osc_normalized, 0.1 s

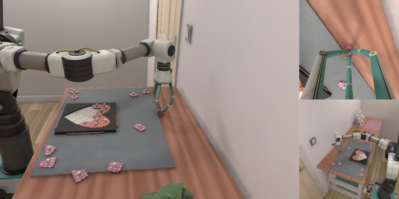R 774 -196 24, 0 0 -100, 46 -89 0, 11, tips 0 -11 199, 10 6 200, -11 6 199. Base. Camera 568 -1173 535, 14 90 -42, 99 -13 4

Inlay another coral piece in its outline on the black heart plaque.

[0.000, 0.000, 0.000, 0.000, 0.000, 0.000, 1.00, 0.000, -0.006, -0.006, -0.013, -0.004, -0.010, 0.004, -0.002, -0.006, 0.000, 0.000, 0.000]
